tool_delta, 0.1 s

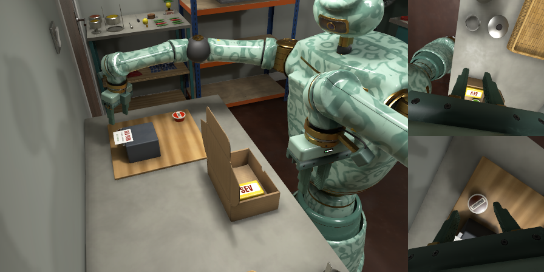R -337 611 999, -17 98 10, 47 -1 88, 65. L 201 474 480, -1 100 0, -95 -1 -31, 28. Base. Camera 1575, -2 58 81, 100 4 0

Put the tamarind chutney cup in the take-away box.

R500501501500501500500 L500500500 B500500500
